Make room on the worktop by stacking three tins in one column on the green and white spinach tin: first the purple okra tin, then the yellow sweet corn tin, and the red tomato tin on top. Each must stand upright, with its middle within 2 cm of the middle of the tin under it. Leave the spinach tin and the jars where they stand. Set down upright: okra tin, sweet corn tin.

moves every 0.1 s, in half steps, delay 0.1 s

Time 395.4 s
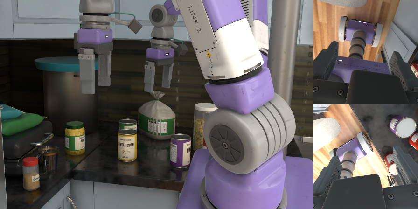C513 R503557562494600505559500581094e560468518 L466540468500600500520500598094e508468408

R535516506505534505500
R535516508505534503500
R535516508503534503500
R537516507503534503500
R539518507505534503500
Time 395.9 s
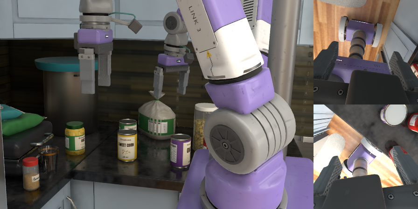C513 R513562564492599511582500557094e566467513 L466540468500600500520500598094e508468408

R539518507505534503500
R541518508505534503500
R541518508506532501500
R539518507506526501500
R535516508504520501500
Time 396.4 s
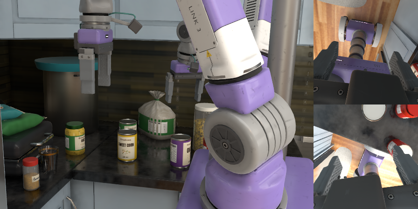C513 R524567566494598518595500530094e569466510 L466540468500600500520500598094e508468408

R530512505502516500500
R522508503502510500500
R512506503
R504502501500502500500
R500500500
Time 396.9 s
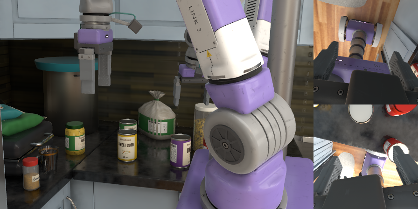C513 R529569567495598520598500521094e569466509 L466540468500600500520500598094e508468408

hold
hold
R497504503502502500500
R492512506502504500500
R487522511506510499500
R481530518510518500500
